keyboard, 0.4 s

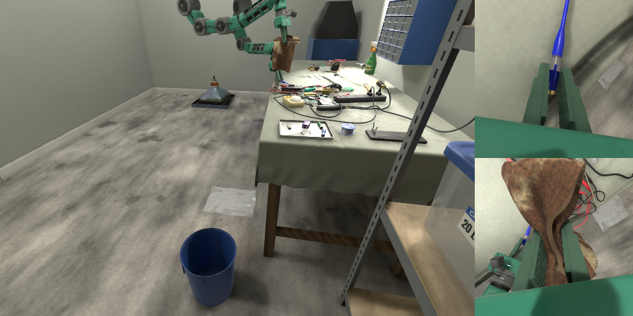R 284 137 1502, 25 96 -16, -54 0 -84, 19. L 301 391 1662, 22 79 -57, -93 -1 -37, 13. Base. Camera 1118, -1 52 85, 100 1 0

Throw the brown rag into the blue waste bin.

R> x9 L> x13
